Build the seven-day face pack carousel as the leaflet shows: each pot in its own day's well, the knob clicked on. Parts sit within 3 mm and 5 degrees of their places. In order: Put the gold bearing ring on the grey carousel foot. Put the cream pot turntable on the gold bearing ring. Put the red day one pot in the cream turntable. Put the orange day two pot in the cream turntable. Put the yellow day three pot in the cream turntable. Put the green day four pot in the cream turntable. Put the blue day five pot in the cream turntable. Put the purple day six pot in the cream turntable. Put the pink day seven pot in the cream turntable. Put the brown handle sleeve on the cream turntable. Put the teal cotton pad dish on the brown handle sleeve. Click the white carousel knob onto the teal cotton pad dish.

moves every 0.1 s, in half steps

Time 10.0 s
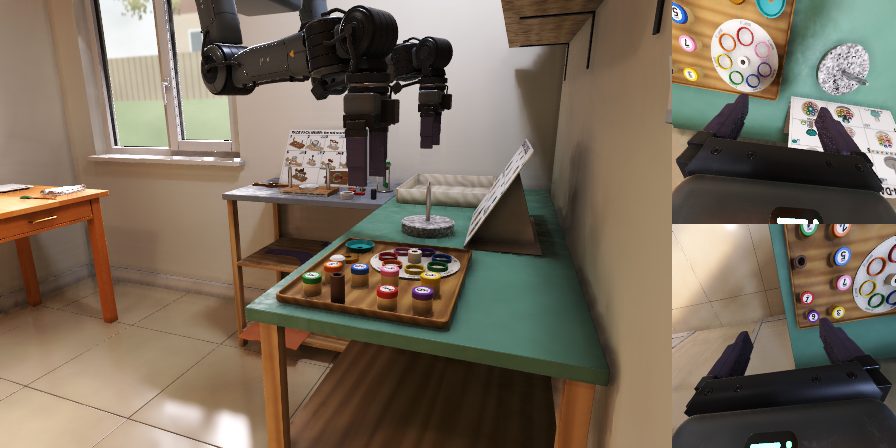C515 R514530427500600500536500593094e447482488 L558526531500600500536500593094e495480595

hold
R500494500 L500494500
R500480500e500482500 L500480500e500482500
R500466500e500464500 L500466500e500464500
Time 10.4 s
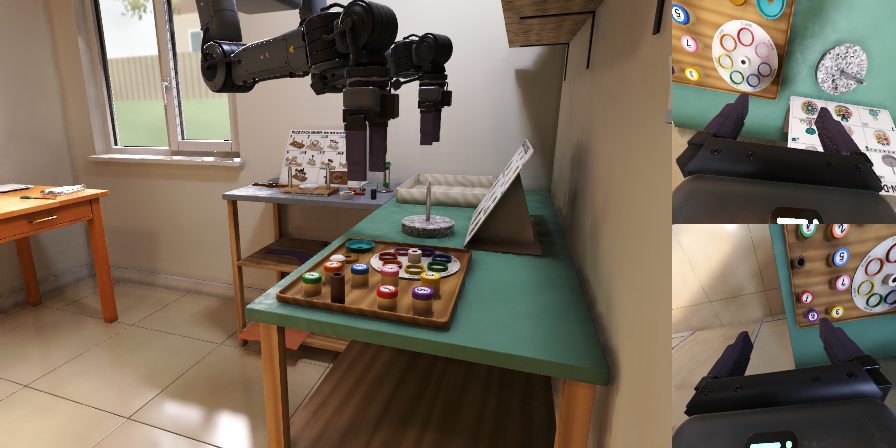C515 R514527427500600500536500593094e447481488 L558523531500600500536500593094e495478595

R503460499e500456500 L501460498e500456500
R500468500e500462500 L500468500e500462500
R500480500e500478500 L500480500e500478500
hold
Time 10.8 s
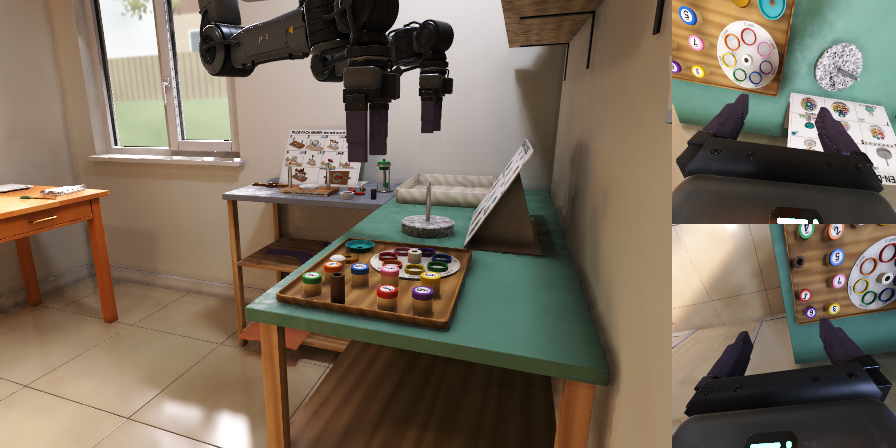C515 R514521427500600500536500593094e447473488 L558517531500600500536500593094e495470595

R499500502
hold
R500500500
L500500500
L487504510500498500500
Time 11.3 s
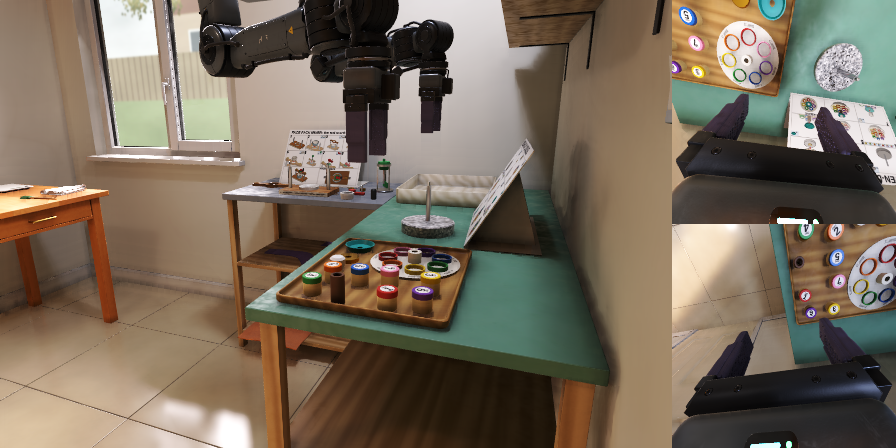C515 R514521427500600500536500593094e447473488 L558517531500600500536500593094e495471595

L466508527500496500500
L445512545500496500500
L427516560500494500500
L421520565500492500500
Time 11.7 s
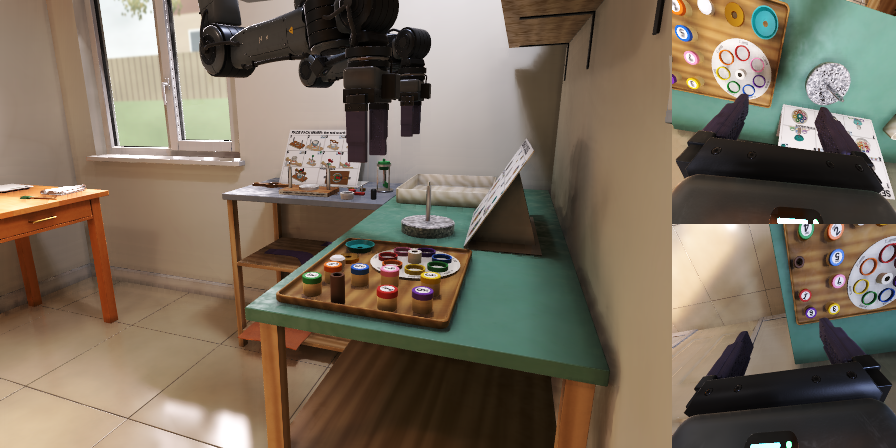C515 R514521427500600500536500593094e447473488 L545520542500600500531500595094e485474606

L417520568500490500500
L417520568500490500500
L415520567502492501500
L415520567502492501500
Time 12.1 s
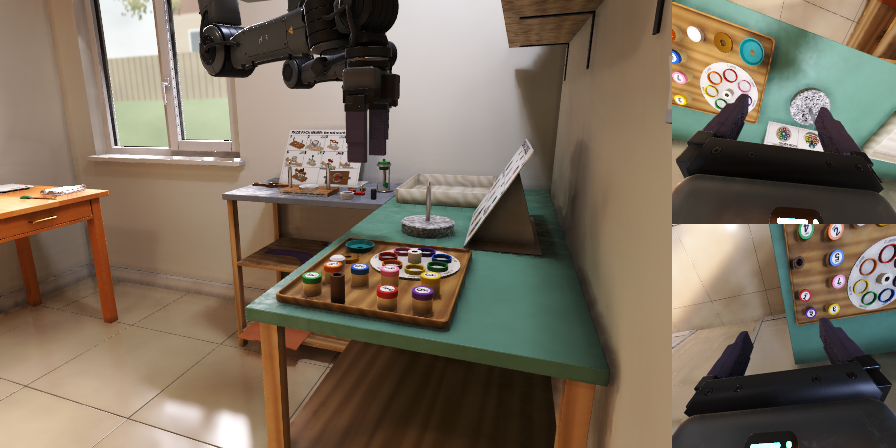C515 R514521427500600500536500593094e447473488 L526524557501600500525500597094e470474624

L417520568499492502500
L417520568499492502500
L415520567500492500500
L415520567500492500500
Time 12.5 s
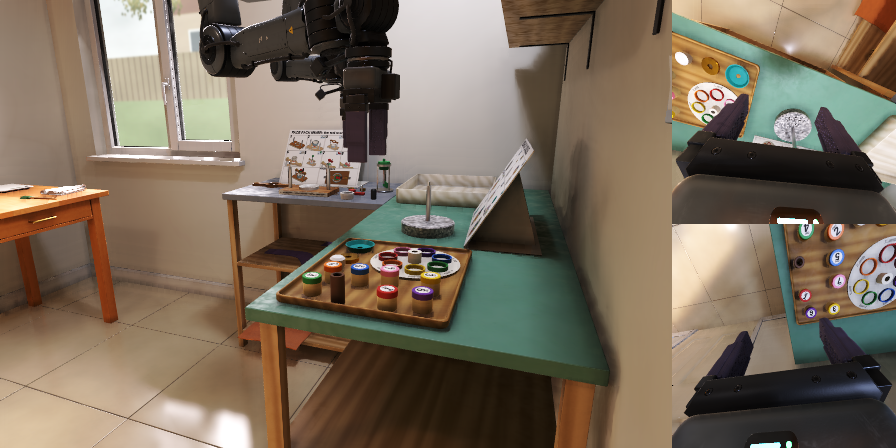C515 R514521427500600500536500593094e447473488 L507528572500600500519500598094e457467643

L416520570500490500500
L417520568500490500500
L417518568502492501500
L419518564502492501500
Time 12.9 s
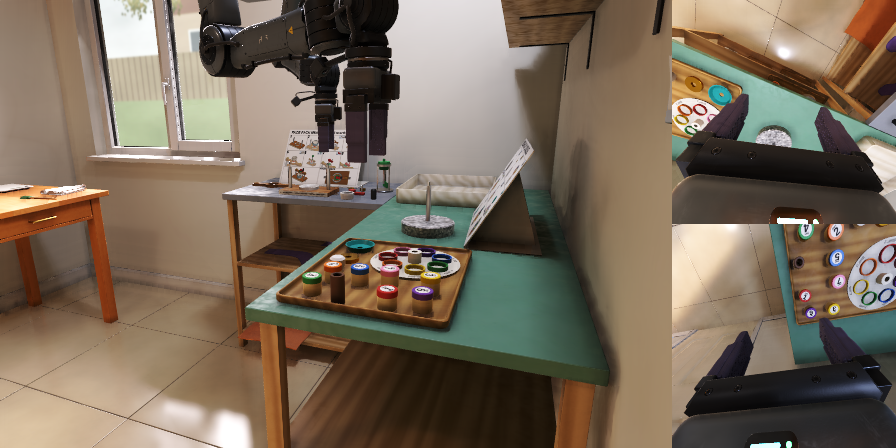C515 R514521427500600500536500593094e447473488 L489533587500600500512500599094e453454664

L421518563500492500500
L434514554500494500500
L452510538500496500500
L473508521
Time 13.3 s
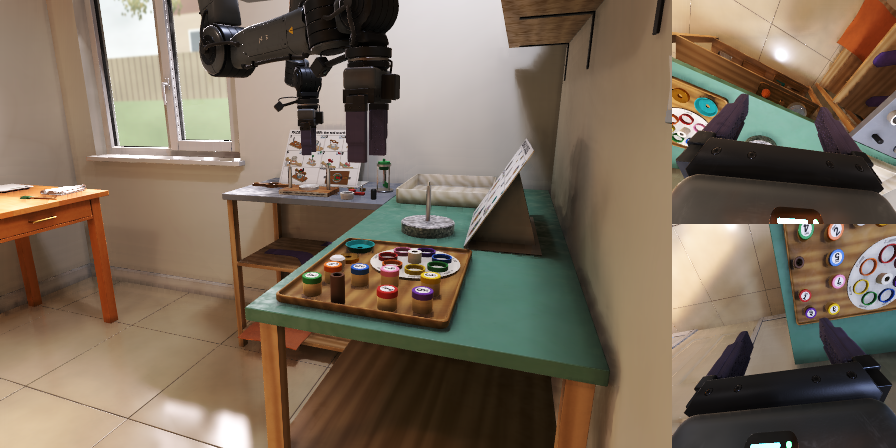C515 R514521427500600500536500593094e447473488 L476536597500600500507500600094e461445677

hold
L497500501
hold
hold
B502498497
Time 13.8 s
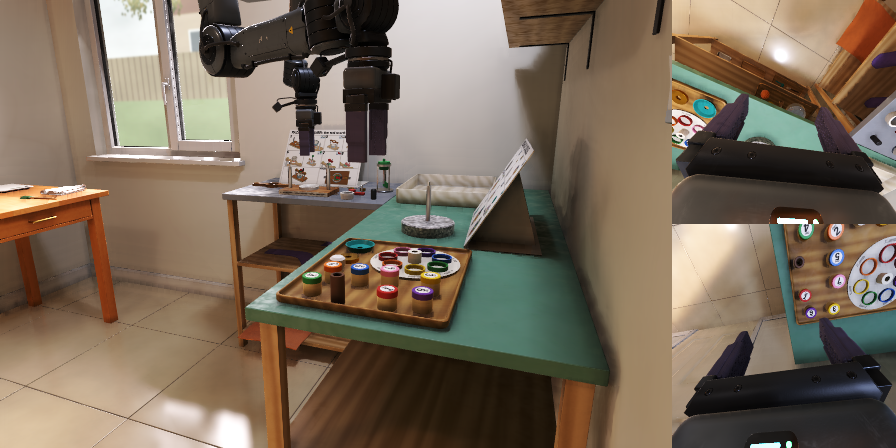C515 R514521427500600500536500593094e447473488 L476536597500600500508500600094e461444678

B507491489
B515482479
B522472469
B528465460
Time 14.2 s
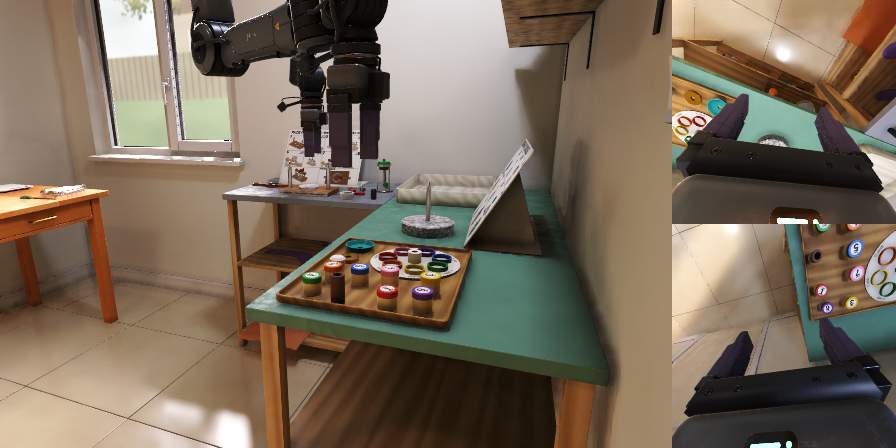C515 R507521412500600500542500591094e445473479 L482536584500600500515500599094e471444668

B532458453
B536453448
B538450444
B539449442
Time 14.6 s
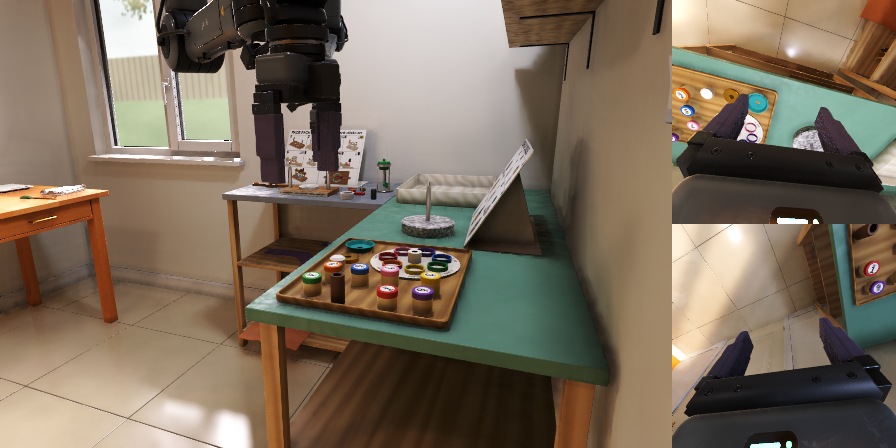C515 R489521378500600500557500582094e439473456 L492536552500600500531500595094e494444638

B539449442
B537451445
B535455449
B531460455
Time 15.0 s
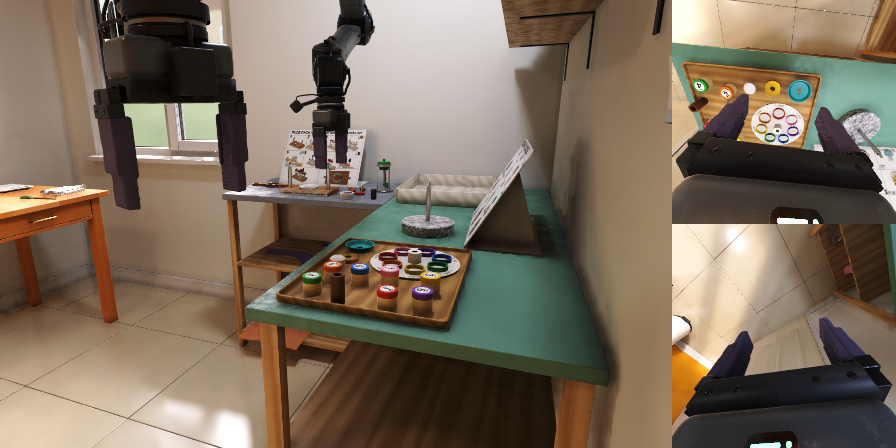C515 R465521347500600500569500572094e428473432 L497536519500600500546500589094e513444602

B525467462
B519475471
B513484481
B506493491
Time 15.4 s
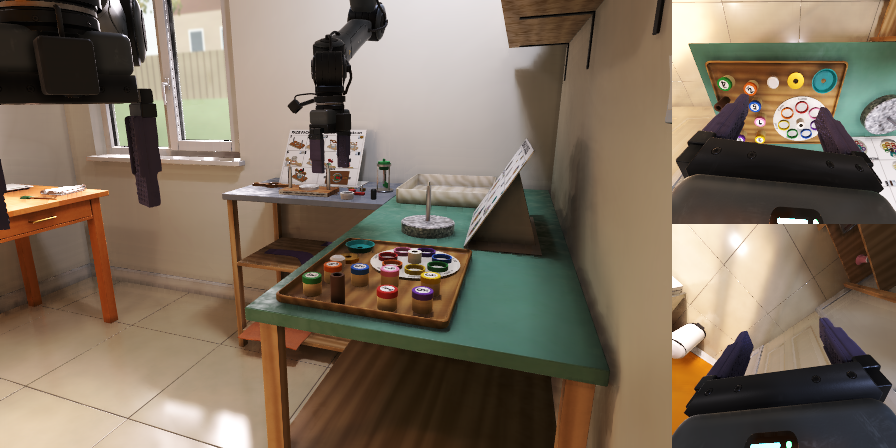C515 R452521335500600500575500566094e421473420 L497536503500600500553500585094e521444582

hold
hold
hold
hold
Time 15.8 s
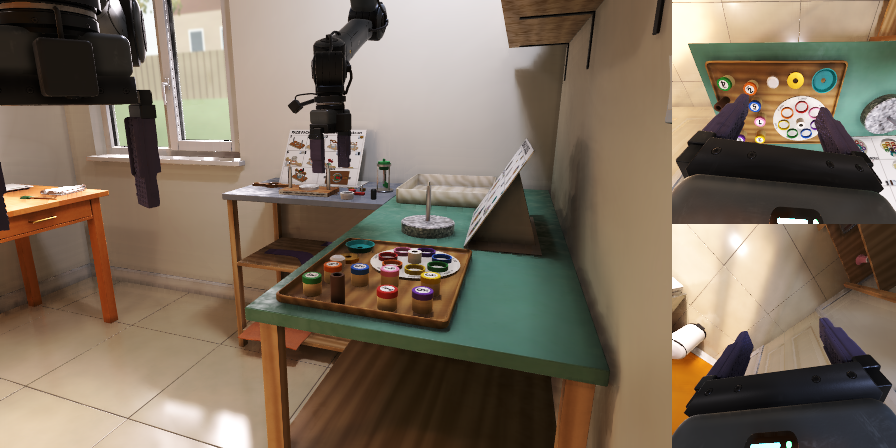C515 R452521335500600500575500566094e420473420 L497536504500600500553500585094e521444581

hold
hold
L503522499504506506496
L507546503508512512489
L510566513512516516500
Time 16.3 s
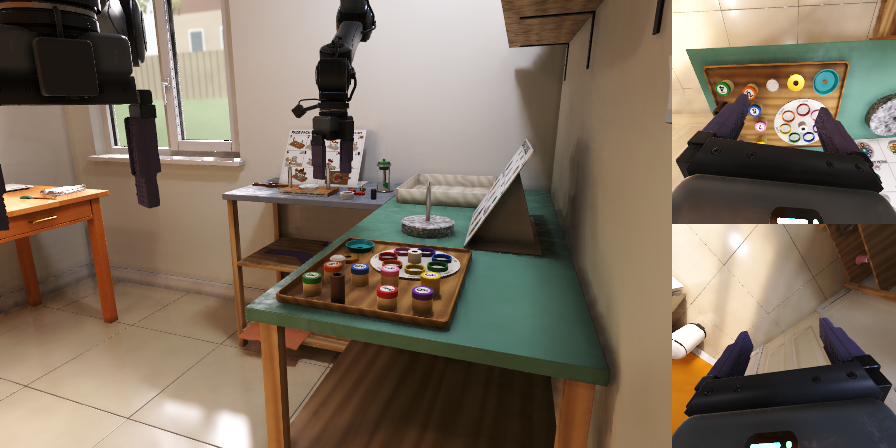C515 R452521335500600500575500566094e420473420 L498541504496600503557500582094e509445582

L514578517515520520482
L512586516519522522500
L512588516521524522493
L516588514521524522500
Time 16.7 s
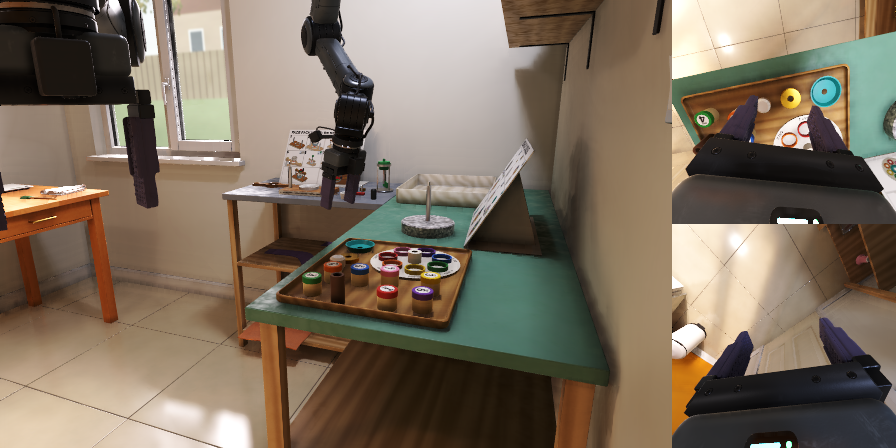C515 R452521335500600500575500566094e420473420 L500559507482597518569500572070e489456568

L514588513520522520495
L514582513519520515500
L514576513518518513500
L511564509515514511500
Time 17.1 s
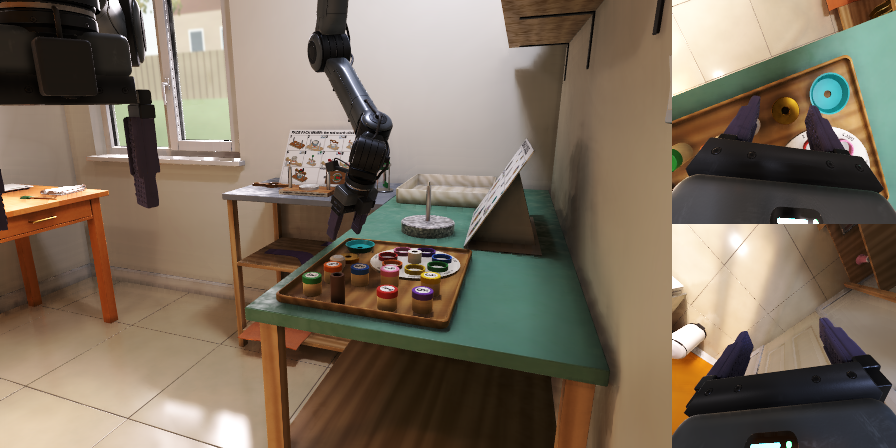C515 R452521335500600500575500566094e420473420 L503576510474591533579500562065e497467551

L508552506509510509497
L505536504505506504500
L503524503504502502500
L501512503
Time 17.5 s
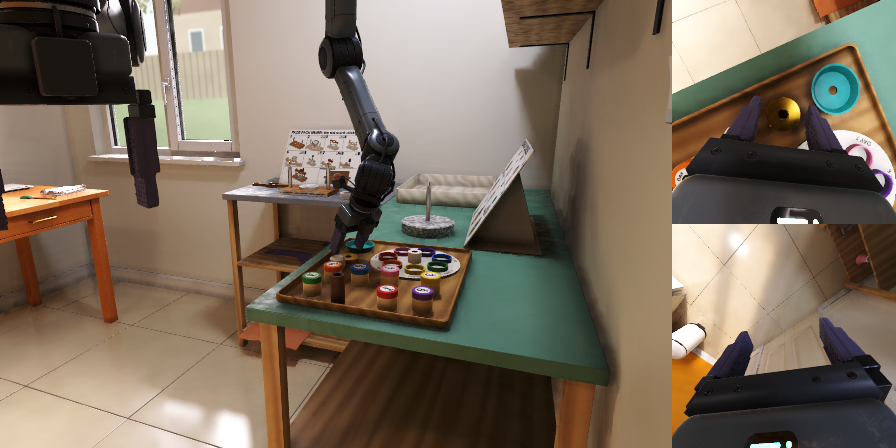C515 R452521335500600500575500566094e420473420 L504587511472586541583500556062e503471542

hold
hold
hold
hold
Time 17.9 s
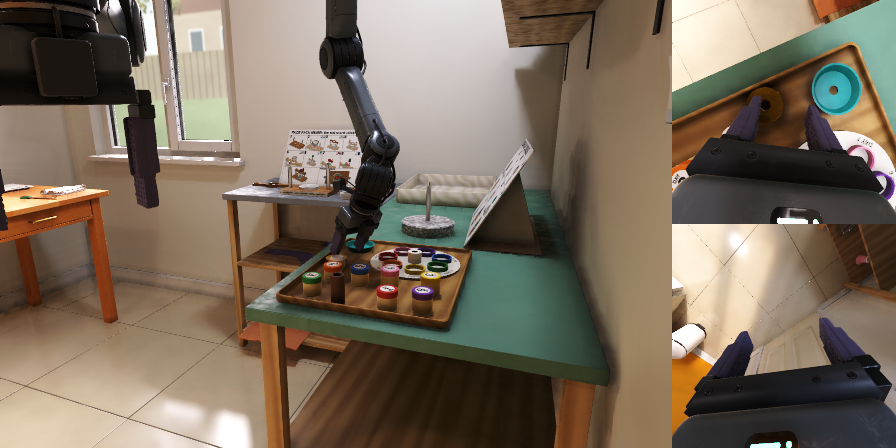C515 R452521335500600500575500566094e420473420 L505587511472586541583500556062e503471542

L500478500
L498458499500500500503
L490458498500492500500
L484470497500484500507
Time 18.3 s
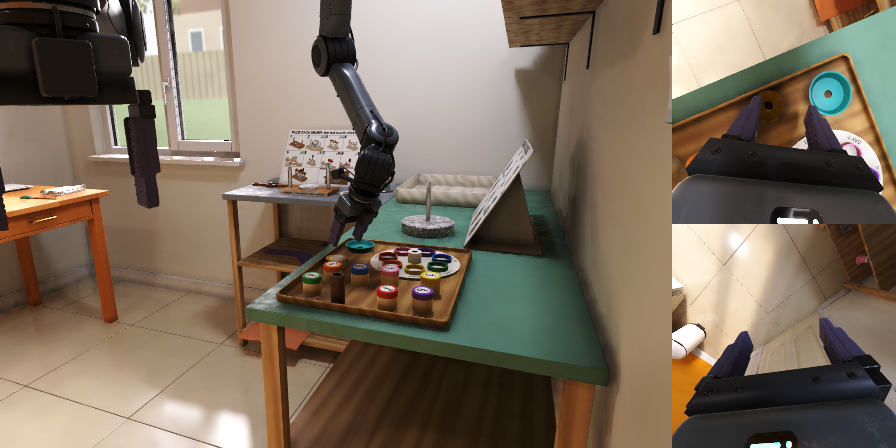C515 R452521335500600500575500566094e420473420 L503580511470587540580500560062e498470545

L481494498500480500500
L480518496500478500500
L485532495500482500500
L489534495500488500500
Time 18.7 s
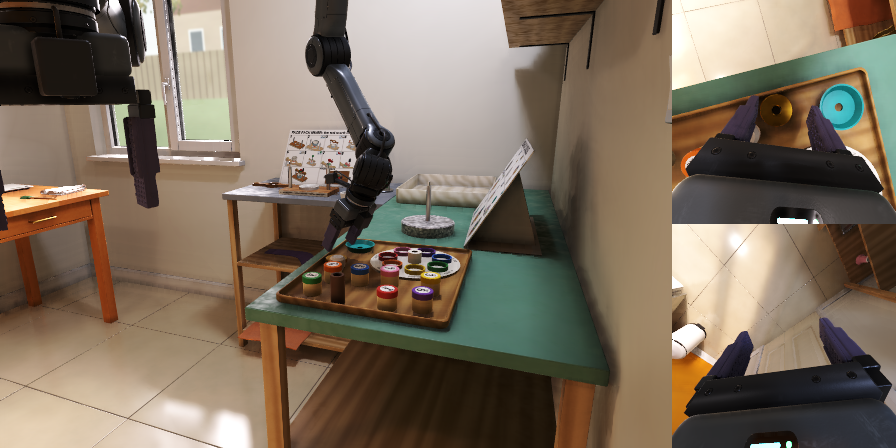C515 R452521335500600500575500566094e420473420 L499584510465587535571500570069e495470544

L495526498500494500500
L498518499
L499510502500498500500
L500502500
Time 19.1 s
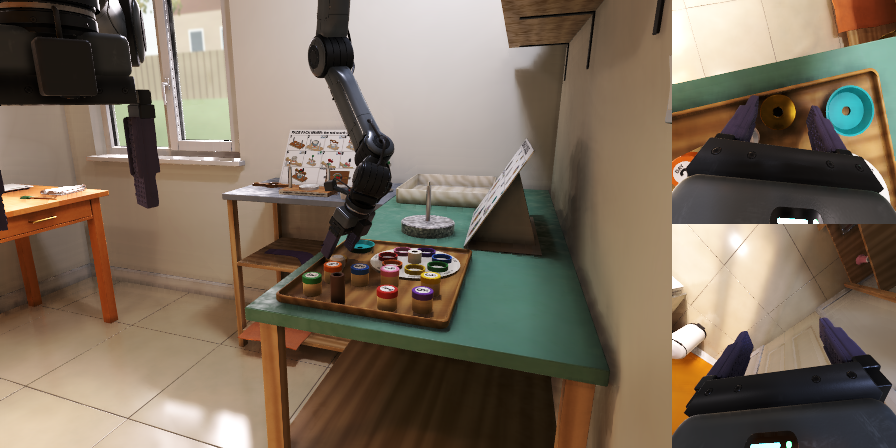C515 R452521335500600500575500566094e420473420 L499587510464586535569500572069e497471542

hold
hold
hold
L500476500
L500452500500504500500
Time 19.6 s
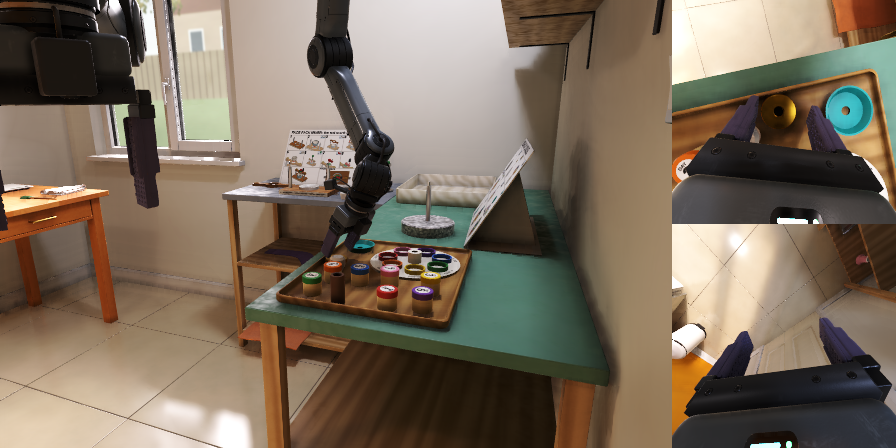C515 R452521335500600500575500566094e420473420 L499585510464587534569500572069e495470543

L498454504500514500500
L499470502500526500500
L500486500500534500500
L499496502502538501500
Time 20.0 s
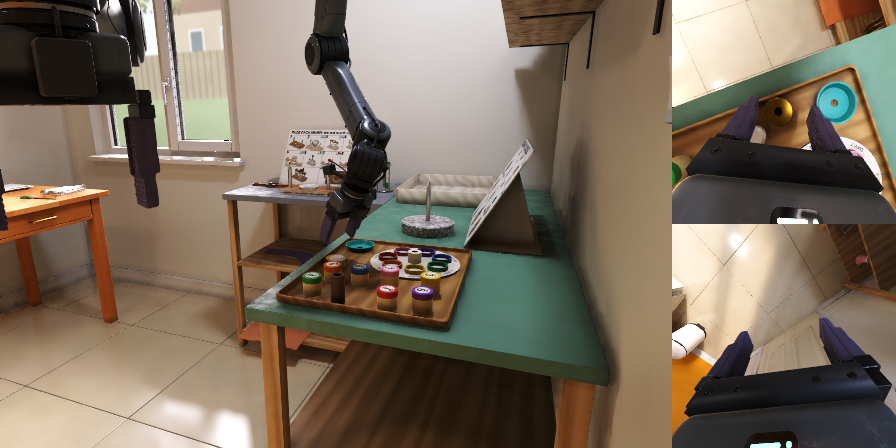C515 R452521335500600500575500566094e420473420 L499578510469587539579500562069e495468547

L501500503502538501500
L502502501500538500500
L500504500500538500500
L500506500500538500500
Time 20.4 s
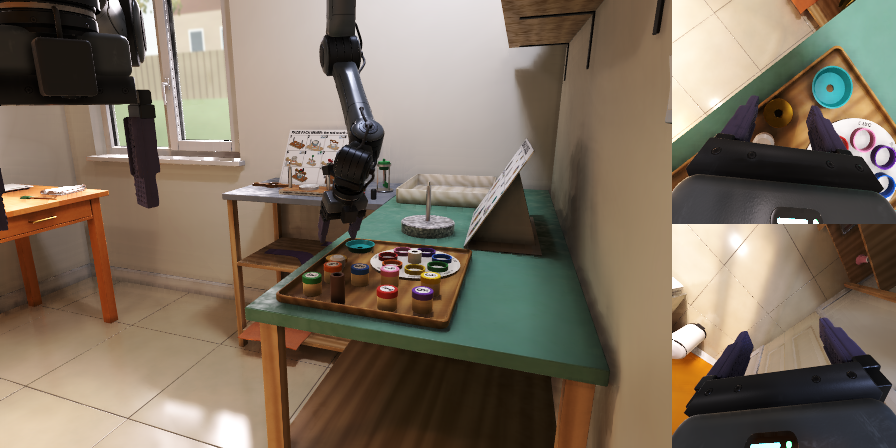C515 R452521335500600500575500566094e420473420 L499578510482587547593500536069e504469547

L500508500500538500500
L500508500500538500500
L501508498500536500500
L501510498500536500500
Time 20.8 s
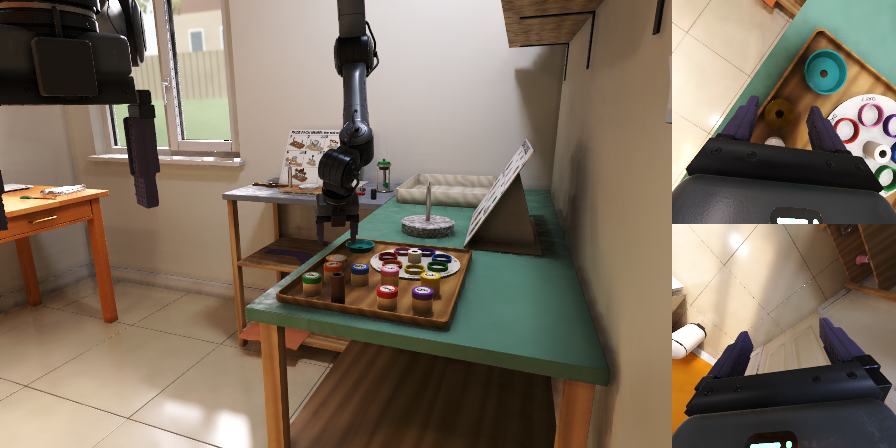C515 R452521335500600500575500566094e420473420 L499580510498586550600500504069e512470544

L499512497500532500500
L501514498500528500500
L501514498499524502500
L501516498499518502500
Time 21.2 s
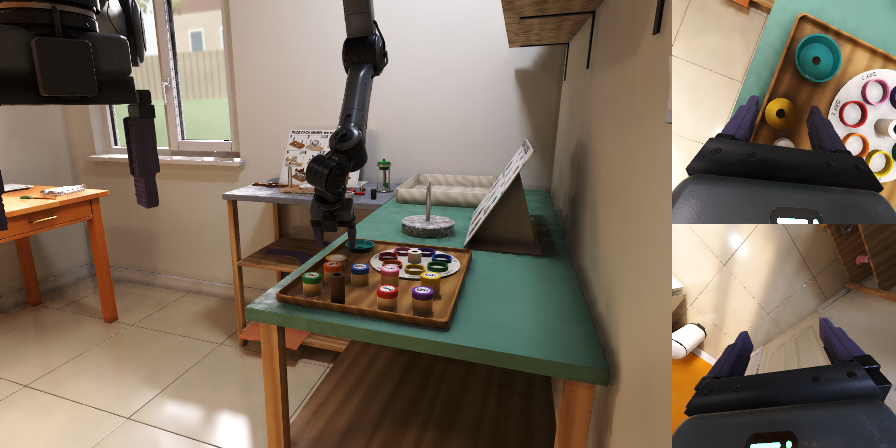C515 R452521335500600500575500566094e420473420 L499583510509587549598500482069e517471539

L501518498500512500500
L498516499500508500500
L498508499
L500502500
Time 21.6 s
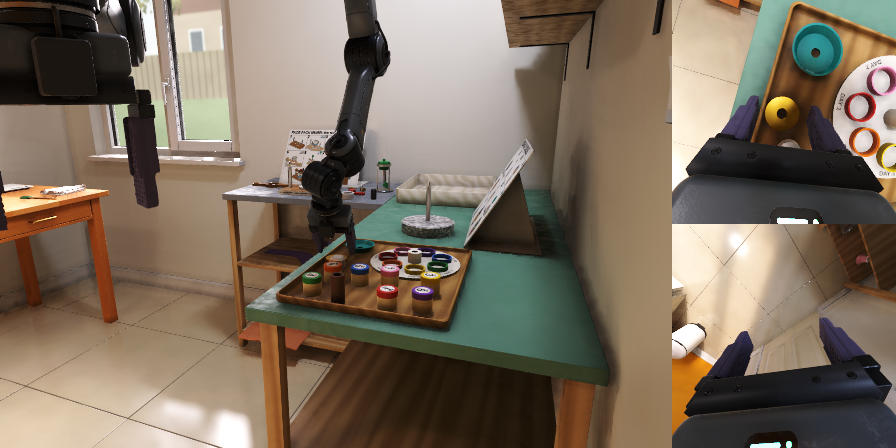C515 R452521335500600500575500566094e420473420 L499586510512587548597500476069e519472536

hold
hold
hold
L501502503
L501506503
